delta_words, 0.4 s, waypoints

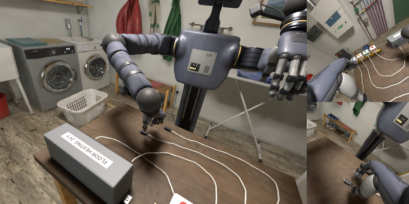R 21 402 494, -12 99 7, 47 0 88, 29, tips 15 25 125, 24 69 125, 6 69 125, -10 40 66, -21 39 60. L 326 119 361, 0 100 0, 37 0 93, 96, tips 15 12 123, 21 -106 124, 4 -106 125, -13 -107 122, -28 -104 102. Base. Camera 459, 6 50 87, 99 -11 0

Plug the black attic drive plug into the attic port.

R left 5 down 25 away 2 cw 1 open 1t500500500i500500500m500500500r500500499l501499499 L right 0
